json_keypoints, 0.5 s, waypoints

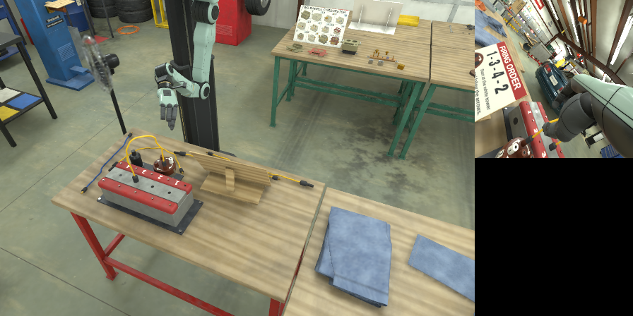R 424 -432 317, 31 -33 -89, 88 -25 40, 23, tips 20 27 148, 20 86 150, 8 53 89, -13 48 79. Base. Camera 1560 -877 1186, -60 43 -67, 59 80 -2
{"arm": {"points": [387.0, -391.9, 423.5, 405.2, -426.2, 307.9, 443.3, -437.0, 325.3], "thumb": [19.7, 26.8, 148.3], "index": [19.5, 85.6, 149.6], "middle": [8.3, 52.6, 89.1], "ring": [-13.2, 48.4, 79.3]}, "base": [0.0, 0.0, 0.000]}

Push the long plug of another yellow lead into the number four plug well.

{"arm": {"points": [386.6, -392.4, 423.5, 405.0, -426.6, 307.9, 443.0, -437.4, 325.2], "thumb": [19.6, 26.9, 148.3], "index": [19.4, 85.2, 149.6], "middle": [8.2, 52.8, 89.3], "ring": [-13.3, 48.4, 79.4]}, "base": [0.1, 0.0, -0.249]}
